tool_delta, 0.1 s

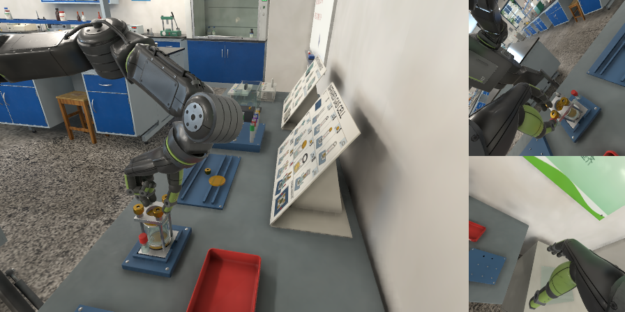R -298 43 42, 0 100 0, 90 0 -44, 96, tips 15 -12 123, 21 106 124, 4 106 125, -13 107 122, -28 104 102. L -138 317 400, -14 99 -5, 87 9 -48, 25, tips 14 -26 125, 23 -67 125, 6 -67 125, -10 -40 66, -22 -39 59. Base. Camera 467, 1 48 88, 100 -1 0

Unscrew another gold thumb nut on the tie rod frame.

R499500500500500500500 L501500504500500500501t500500500i500500500m500500500r500500499l500500500 B500500500
